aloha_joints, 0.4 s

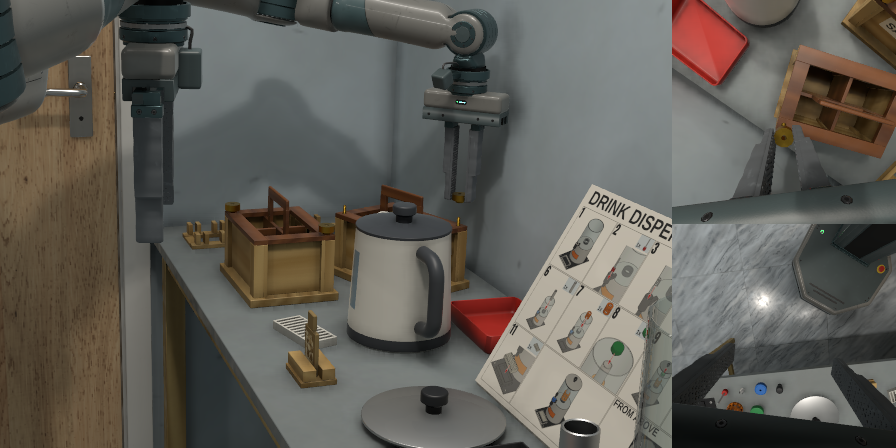R joints 83 43 -75 139 -87 100 -104, 406 -176 309, 0 0 -100, -35 94 0, 128. L joints 63 68 -69 79 81 -83 90, 580 601 163, 0 -1 -100, -99 17 0, 23. Torso joints 777. Base. Camera 860 -1141 597, -26 93 -27, 96 28 3
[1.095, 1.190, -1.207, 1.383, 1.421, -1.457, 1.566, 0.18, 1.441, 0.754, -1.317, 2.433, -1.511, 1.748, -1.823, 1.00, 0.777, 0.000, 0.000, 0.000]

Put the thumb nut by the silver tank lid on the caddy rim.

[1.098, 1.186, -1.241, 1.373, 1.427, -1.424, 1.566, 0.00, 1.441, 0.754, -1.317, 2.433, -1.510, 1.748, -1.823, 1.00, 0.777, 0.000, 0.000, 0.000]
